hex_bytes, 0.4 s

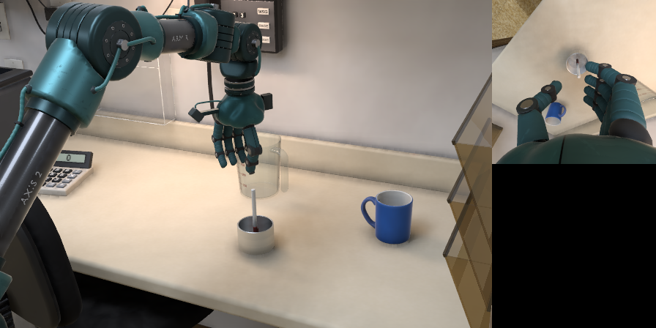R -33 548 1256, 0 100 0, -45 0 89, 38, tips 0 -31 144, 35 25 146, 12 25 146, -12 25 146, -35 25 146. Camera 765, -2 41 91, 100 5 0

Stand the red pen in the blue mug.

6C686691F80B8158EBB638007DB80F800823802800823802800823802800823802
